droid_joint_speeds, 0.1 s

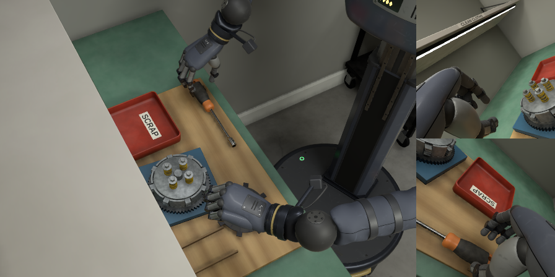R joints -46 51 7 134 6 -60 64, 309 -375 78, 0 0 -100, 92 -40 0, 44, tips 15 17 124, 21 76 125, 4 77 125, -12 76 121, -27 78 109. L joints 50 14 -58 63 117 -39 -75, 612 -91 181, 15 -60 -79, -19 76 -62, 13, tips 15 -27 124, 15 -66 125, 7 -43 74, -10 -40 66, -21 -39 60. Torso joints 856. Base. Camera 999 203 1117, -44 -36 -82, -63 78 0

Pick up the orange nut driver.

[0.03, -0.04, -0.06, -0.06, -0.05, 0.04, 0.00, 0.56, 0.000, 0.000, 0.000, 0.000, 0.000, 0.000, 0.000, 0.000, 0.000, 0.000, 0.000, 0.000, 0.000, 0.000, 0.000, 0.00, 0.00, 0.00, 0.00, 0.00, 0.00, 0.00, 0.87, 0.000, 0.000, 0.000, 0.000, 0.000, 0.000, 0.000, 0.000, 0.000, 0.000, 0.000, 0.000, 0.000, 0.000, 0.000, 0.000, 0.000, 0.000, 0.00]
